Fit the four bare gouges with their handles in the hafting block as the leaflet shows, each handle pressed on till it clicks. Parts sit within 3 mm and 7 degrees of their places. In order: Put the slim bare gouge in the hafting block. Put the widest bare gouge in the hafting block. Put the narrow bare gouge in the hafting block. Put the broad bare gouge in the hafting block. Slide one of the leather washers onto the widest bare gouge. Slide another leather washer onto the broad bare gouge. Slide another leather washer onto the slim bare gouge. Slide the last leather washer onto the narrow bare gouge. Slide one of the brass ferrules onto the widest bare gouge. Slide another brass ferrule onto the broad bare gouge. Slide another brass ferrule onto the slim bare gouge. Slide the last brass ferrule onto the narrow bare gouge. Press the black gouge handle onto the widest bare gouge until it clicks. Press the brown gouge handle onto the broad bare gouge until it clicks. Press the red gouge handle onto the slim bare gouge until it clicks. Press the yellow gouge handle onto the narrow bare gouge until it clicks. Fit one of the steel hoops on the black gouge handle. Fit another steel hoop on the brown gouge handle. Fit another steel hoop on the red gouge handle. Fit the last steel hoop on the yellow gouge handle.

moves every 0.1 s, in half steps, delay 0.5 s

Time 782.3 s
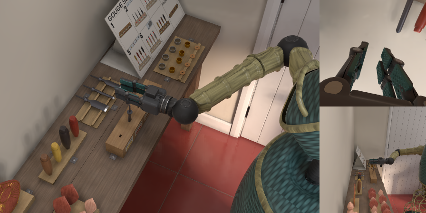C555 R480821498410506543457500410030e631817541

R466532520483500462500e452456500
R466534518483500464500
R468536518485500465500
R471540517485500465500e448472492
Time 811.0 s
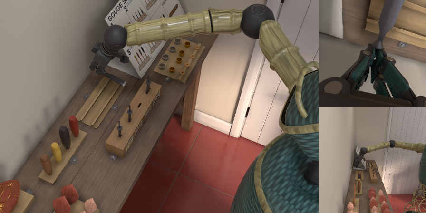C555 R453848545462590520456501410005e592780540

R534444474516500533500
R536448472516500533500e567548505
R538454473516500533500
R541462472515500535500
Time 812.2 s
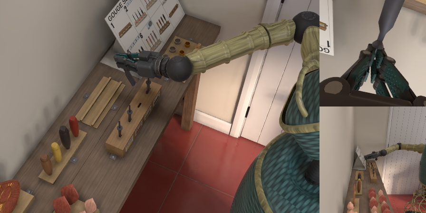C555 R478817526413528542457500410005e638793547

R527526462513502528500
R514530473509500519500
R506534485506500510500
R502534494
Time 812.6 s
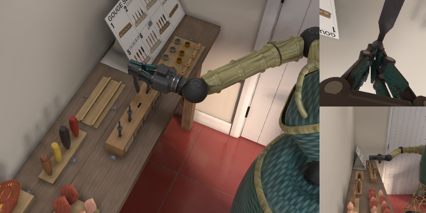C555 R489816516410500543457500410005e649808544

R499528498
R499516498
hold
hold
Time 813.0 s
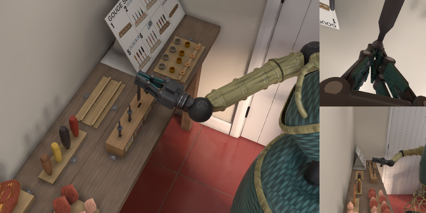C555 R495821508411481542457500410005e653822539

hold
R500500500
R500502500e503510495
R498506499e502512494
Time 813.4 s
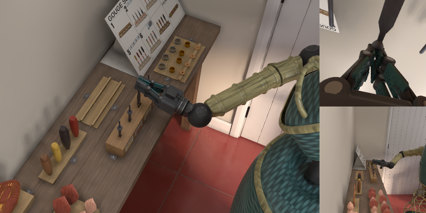C555 R495826508412480542457500410005e653825538

R498508499e499506498
R500510500
R500510500
R501510498
R501510498
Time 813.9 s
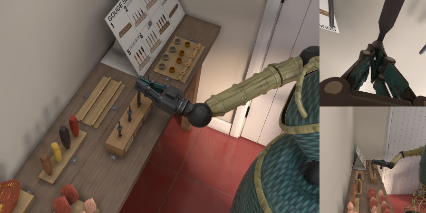C555 R495826508411480542457500410005e653826537

R500510500
R500510500
R498510499
R498510499
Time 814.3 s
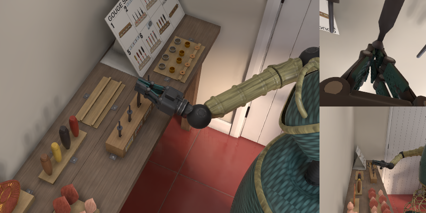C555 R495829508411480542457500410005e653827537

R500508500
R500508500
R500510500
R499510498
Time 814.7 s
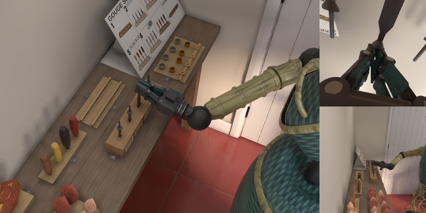C555 R495831508411480542457500410005e653828536

R499510498
R500510500
R500510500499500502500
R498510499
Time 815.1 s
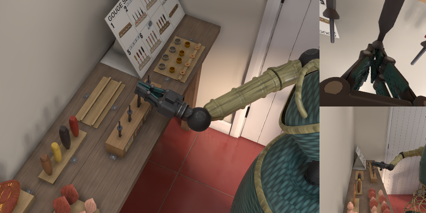C555 R495833508411480542457501410005e653829536

R498510499
R498510499e502510494
R498510499e502512494
R498510499
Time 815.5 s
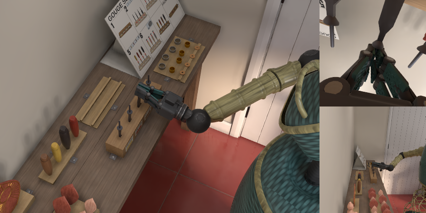C555 R495836508412480542457500410005e653829536

R498510499
R498508499
R498500499
hold
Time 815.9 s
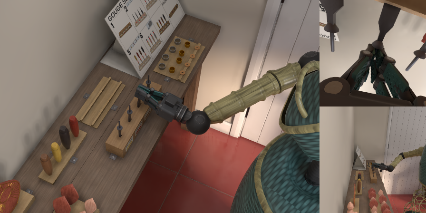C555 R495838508412480542457500410005e653831535

hold
hold
hold
hold
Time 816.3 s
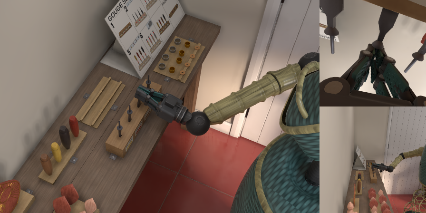C555 R495839508412479542457500410005e653832535

R498500499500500500524
hold
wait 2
R501494498
R501476498
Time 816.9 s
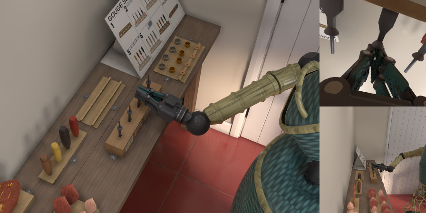C555 R495839508412480542457500410005e653832535

R501454502498502499496
R506432508494504498500e503468513
R511426513487508494500e504464516
R519440524479514492500e503468513
